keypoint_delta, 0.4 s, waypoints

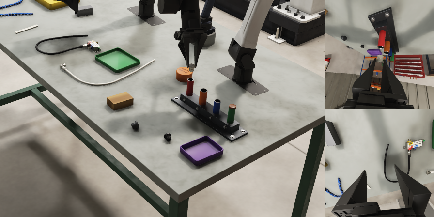R -298 823 1890, 3 100 -2, 53 -3 -85, 75. L 127 804 1447, 11 74 -67, 99 -2 15, 21. Camera 941, 3 56 83, 100 -5 0

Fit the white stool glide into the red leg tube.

L502504496487504501507503505
